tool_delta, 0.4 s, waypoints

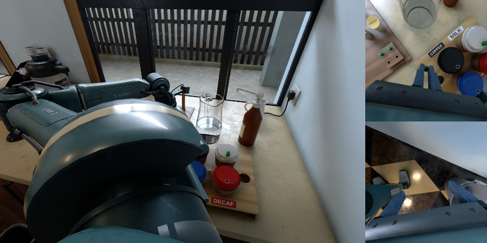R 181 929 -404, 1 100 -1, 36 -2 -93, 110. L -11 413 509, 31 94 15, 43 0 -90, 11. Base. Head 70 36. Camera 1417, 0 59 80, 100 0 0

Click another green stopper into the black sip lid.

R500499500 L514559482479500558496 B500500500 E498500
